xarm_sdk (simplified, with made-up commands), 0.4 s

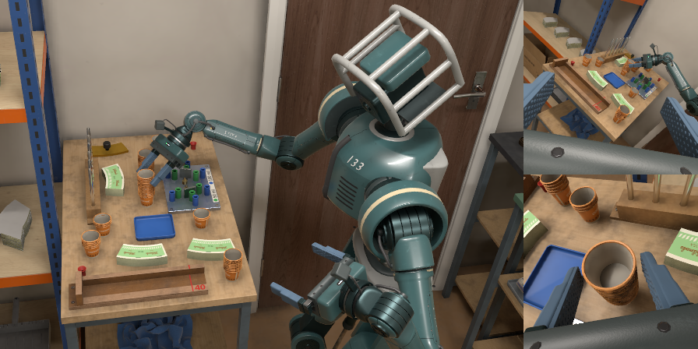R 582 -359 101, 67 45 -59, 55 -83 -1, 60. L 297 339 395, 60 -78 -20, -75 -63 20, 110. Base. Camera 554 1231 1287, -15 -79 -59, -99 14 7
right.set_servo_cartesian([582.1, -359.0, 100.5, -178.8, -53.5, 32.7])
right.set_gripper_position(462)
left.set_servo_cartesian([297.4, 338.8, 395.3, 135.5, -73.3, -6.6])
left.set_gripper_position(850)
base.move(0.0, 0.0, 0.0)

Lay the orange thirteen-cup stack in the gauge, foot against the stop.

right.set_servo_cartesian([580.8, -360.1, 99.6, -178.8, -53.5, 32.7])
right.set_gripper_position(346)
left.set_servo_cartesian([297.4, 338.7, 395.3, 135.5, -73.3, -6.7])
base.move(0.0, -0.1, 0.0)
